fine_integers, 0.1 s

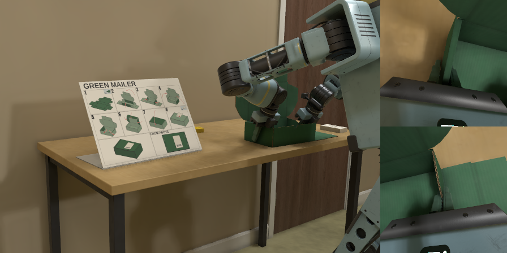R 489 -121 29, 57 0 -82, 1 -100 0, 2. L 486 124 24, 41 1 -91, 0 -100 -1, 17. Base. Camera -762 1293 379, 82 -55 -18, -55 -83 1
48943,-12076,2886,29954,135,9440,239,48610,12383,2374,-30597,89,-6591,1677,0,0,0

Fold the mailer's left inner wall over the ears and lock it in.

48933,-12092,2147,29956,262,9441,0,48887,12590,1042,-30196,-73,-6656,2132,-3,-6,-1
